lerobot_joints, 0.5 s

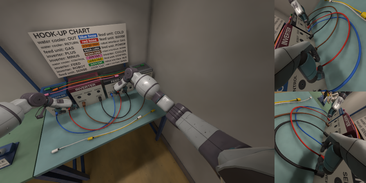R joints 56 14 -39 70 61 -73 -73, 805 -5 87, 31 -4 -95, -9 99 -7, 11, tips 24 36 133, 26 81 135, 9 54 92. L joints 58 63 -62 90 83 -48 -55, 694 422 82, 23 25 -94, -40 91 15, 11, tips 24 -36 133, 26 -80 135, 9 -55 92. Torso joints 552. Base. Camera 130 -17 736, 70 -15 -69, -21 -98 0
{"right_j1.pos": 56.5, "right_j2.pos": 14.4, "right_j3.pos": -39.0, "right_j4.pos": 69.8, "right_j5.pos": 61.1, "right_j6.pos": -72.6, "right_j7.pos": -73.4, "right_grip.pos": 9, "right_thumb_x.pos": 24.5, "right_thumb_y.pos": 36.1, "right_thumb_z.pos": 133.1, "right_index_x.pos": 26.0, "right_index_y.pos": 80.7, "right_index_z.pos": 135.5, "right_middle_x.pos": 8.8, "right_middle_y.pos": 54.4, "right_middle_z.pos": 92.4, "left_j1.pos": 57.6, "left_j2.pos": 63.0, "left_j3.pos": -61.7, "left_j4.pos": 90.0, "left_j5.pos": 82.7, "left_j6.pos": -47.6, "left_j7.pos": -54.9, "left_grip.pos": 9, "left_thumb_x.pos": 24.1, "left_thumb_y.pos": -36.1, "left_thumb_z.pos": 133.4, "left_index_x.pos": 26.0, "left_index_y.pos": -79.9, "left_index_z.pos": 134.8, "left_middle_x.pos": 8.7, "left_middle_y.pos": -54.6, "left_middle_z.pos": 92.1, "t1.pos": 552.0, "forward.pos": 0.0, "left.pos": 0.0, "turn_left.pos": 0.0}

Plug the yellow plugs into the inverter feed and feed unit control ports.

{"right_j1.pos": 45.9, "right_j2.pos": 22.3, "right_j3.pos": -34.3, "right_j4.pos": 88.8, "right_j5.pos": 49.1, "right_j6.pos": -68.2, "right_j7.pos": -47.8, "right_grip.pos": 9, "right_thumb_x.pos": 24.4, "right_thumb_y.pos": 36.2, "right_thumb_z.pos": 133.1, "right_index_x.pos": 26.1, "right_index_y.pos": 80.1, "right_index_z.pos": 135.1, "right_middle_x.pos": 8.8, "right_middle_y.pos": 54.2, "right_middle_z.pos": 92.3, "left_j1.pos": 49.7, "left_j2.pos": 69.0, "left_j3.pos": -60.2, "left_j4.pos": 106.9, "left_j5.pos": 53.7, "left_j6.pos": -41.8, "left_j7.pos": -9.5, "left_grip.pos": 7, "left_thumb_x.pos": 24.2, "left_thumb_y.pos": -38.2, "left_thumb_z.pos": 133.1, "left_index_x.pos": 26.2, "left_index_y.pos": -79.1, "left_index_z.pos": 134.7, "left_middle_x.pos": 8.7, "left_middle_y.pos": -54.7, "left_middle_z.pos": 91.8, "t1.pos": 552.0, "forward.pos": 0.1, "left.pos": 0.0, "turn_left.pos": 0.0}
